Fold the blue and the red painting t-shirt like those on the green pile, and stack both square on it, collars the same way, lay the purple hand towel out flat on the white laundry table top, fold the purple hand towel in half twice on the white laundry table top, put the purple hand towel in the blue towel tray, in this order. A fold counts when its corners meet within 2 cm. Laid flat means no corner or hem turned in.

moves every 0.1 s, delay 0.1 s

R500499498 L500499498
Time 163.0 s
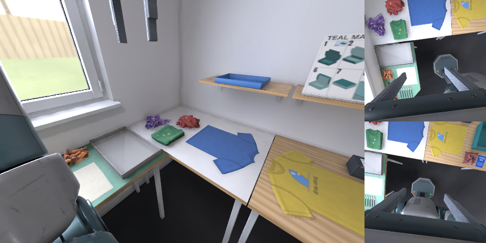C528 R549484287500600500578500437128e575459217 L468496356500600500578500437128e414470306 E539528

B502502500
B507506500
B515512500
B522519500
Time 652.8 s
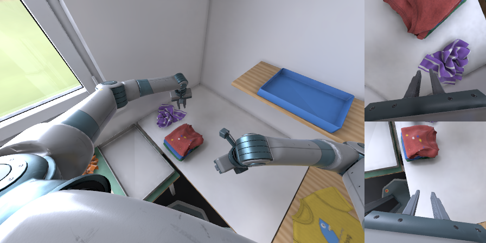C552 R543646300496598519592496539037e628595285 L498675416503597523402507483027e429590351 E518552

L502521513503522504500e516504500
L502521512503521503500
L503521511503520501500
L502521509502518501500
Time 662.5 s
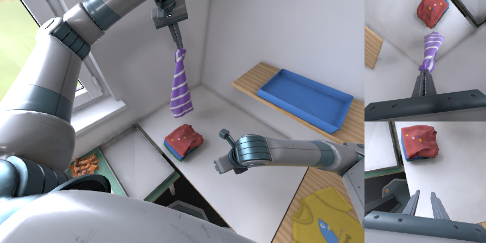C552 R543647300496598519592496539037e628596284 L497571417525591533404527498003e413542354 E518552

L504474494500496496500
L504476495500496496500
L504478495501496496500
L503480495501496497500
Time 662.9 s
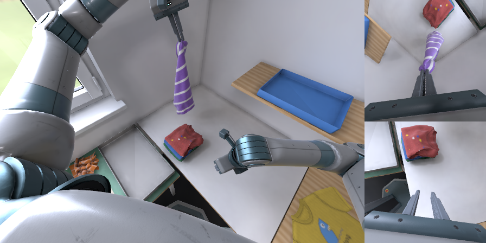C552 R543647300496598519592496539037e628595284 L498563416528590534405532494003e413539354 E518552

L503481495500497497500
L502482495500497498500
L502484496500497498500
L502489496
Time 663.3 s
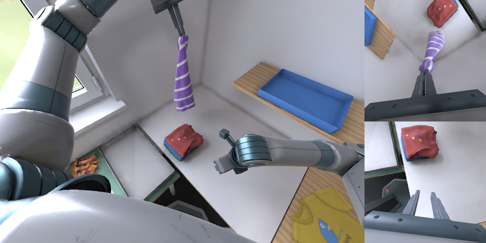C552 R543647300496598519592496539037e628595284 L499557414529589536407534490003e414536354 E518552

hold
L501497498500500499500
hold
hold
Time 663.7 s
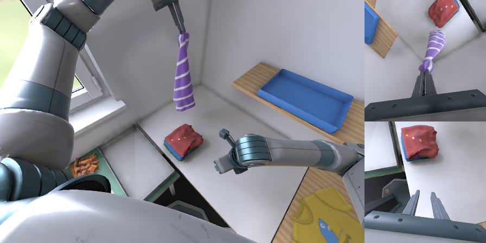C552 R543647300496598519592496539037e628595284 L500555414529588536407535489003e414535354 E518552

hold
hold
hold
hold
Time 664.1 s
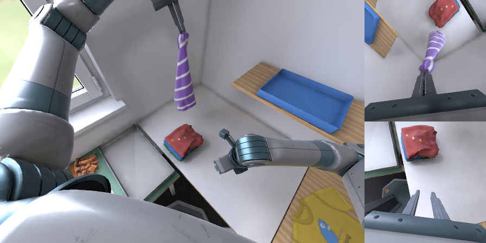C552 R543647300496598519592496539037e628595284 L500555414530588536407536489003e414535354 E518552

hold
hold
hold
hold
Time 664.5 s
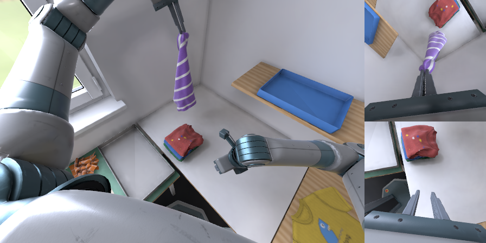C552 R543647300496598519592496539037e628595284 L500555414530588536407536489003e414535354 E518552

hold
hold
hold
hold
